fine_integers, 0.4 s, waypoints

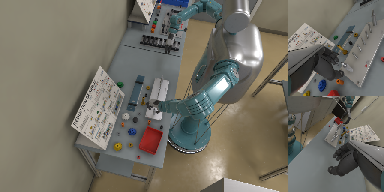R 352 -210 138, 0 0 -100, 18 98 0, 34, tips 15 22 124, 21 72 126, 4 71 125. L 357 308 103, 2 -6 -100, -90 43 -4, 34, tips 15 -22 124, 21 -71 125, 4 -71 125. Base. Camera 329 953 1180, 9 -56 -82, -97 -23 5
35158,-21011,13797,2785,31253,-8,3435,1522,2182,12442,2085,7158,12571,352,7078,12489,35727,30753,10299,16680,-26415,920,3427,1522,-2183,12425,2076,-7117,12516,387,-7102,12515,0,0,0

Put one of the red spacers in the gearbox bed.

35132,-20974,13814,2784,31249,-26,3435,1515,2196,12442,2083,7176,12573,353,7085,12486,37058,45079,9201,16826,-26432,398,3420,1529,-2184,12427,2073,-7082,12513,390,-7131,12513,-5,-3,0
